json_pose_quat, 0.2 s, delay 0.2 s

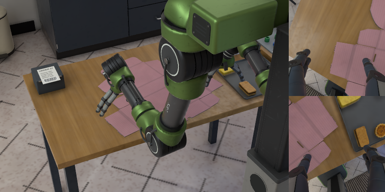R 505 -265 893, 8 -20 -98, -39 -91 16, 126, tips 0 -75 146, 12 74 147, -12 74 147. L 592 200 892, 21 22 -95, 27 -95 -16, 126, tips 0 75 145, 12 -74 147, -12 -74 147. Base. Camera -666 764 2009, 69 -38 -62, -49 -87 -1
{"right": {"position": [0.505, -0.265, 0.893], "rotation": [0.093, 0.975, -0.195, 0.057], "gripper": 0.126, "thumb": [0.000, -0.075, 0.146], "index": [0.012, 0.074, 0.147], "middle": [-0.012, 0.074, 0.147]}, "left": {"position": [0.592, 0.200, 0.892], "rotation": [0.096, -0.980, -0.124, -0.119], "gripper": 0.126, "thumb": [0.000, 0.075, 0.145], "index": [0.012, -0.074, 0.147], "middle": [-0.012, -0.074, 0.147]}, "base": [0.000, 0.000, 0.000]}

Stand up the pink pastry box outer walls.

{"right": {"position": [0.507, -0.321, 0.877], "rotation": [0.169, 0.961, -0.212, 0.049]}, "left": {"position": [0.644, 0.235, 0.876], "rotation": [0.179, -0.962, -0.119, -0.170]}}
